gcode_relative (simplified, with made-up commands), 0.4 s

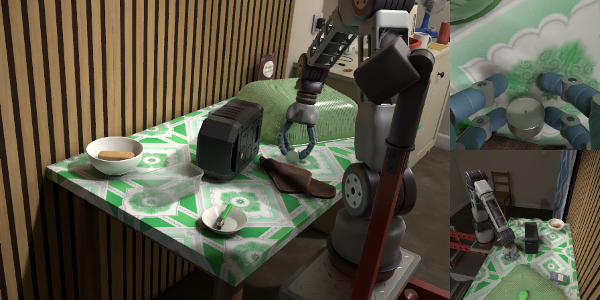R 645 -220 776, -3 19 -98, -95 -30 -3, 29, tips 18 -23 147, 18 22 147, -18 24 147, -18 -24 147. Base. Camera 41 1013 1413, 51 -74 -43, -80 -60 8

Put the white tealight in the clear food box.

G91 G1 X-0.3 Y0.0 Z-3.9 A0.3 B1.4 C-1.4 S29.2
M100 (middle) 0.0 -1.6 -1.1
M100 (ring) 0.0 1.0 -0.5
